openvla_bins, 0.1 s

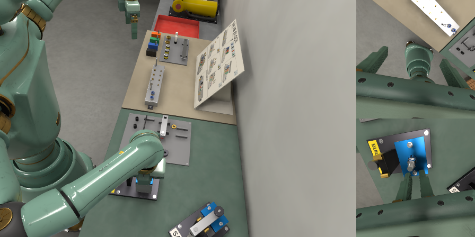R -106 192 715, -14 57 81, 99 10 10, 17. L -193 -372 936, -13 63 76, 33 75 -57, 110. Base. Camera 1653, 13 -63 -76

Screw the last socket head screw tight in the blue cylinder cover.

128 128 130 132 113 107 39 128 128 128 128 128 128 255 128 128 128
